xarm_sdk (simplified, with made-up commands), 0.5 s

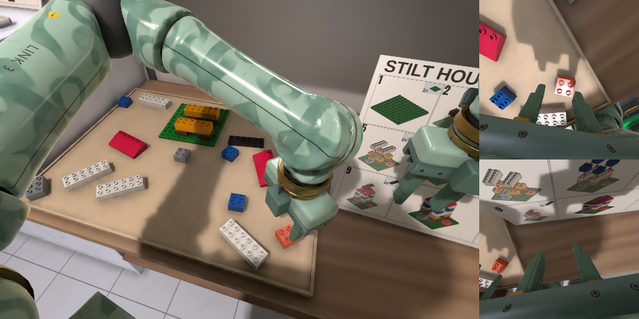R 497 -126 131, 0 0 -100, 23 -97 0, 43. L 404 47 62, 1 1 -100, -60 -80 -1, 43. Base. Head 27 48. Camera 195 35 440, 60 30 -74, 45 -89 0
right.set_servo_cartesian([496.8, -126.5, 130.8, 179.8, 0.3, 13.2])
right.set_gripper_position(335)
left.set_servo_cartesian([404.1, 47.4, 62.0, -179.4, 0.0, -36.8])
left.set_gripper_position(335)
base.move(0.0, 0.0, 0.0)
head.move(27.0, 48.0)

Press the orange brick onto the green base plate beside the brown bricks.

right.set_servo_cartesian([496.7, -125.8, 130.8, 179.8, 0.3, 13.2])
left.set_servo_cartesian([399.3, 37.5, 58.1, -180.1, -0.2, -35.8])
base.move(0.0, -0.1, 0.0)
head.move(26.9, 48.1)
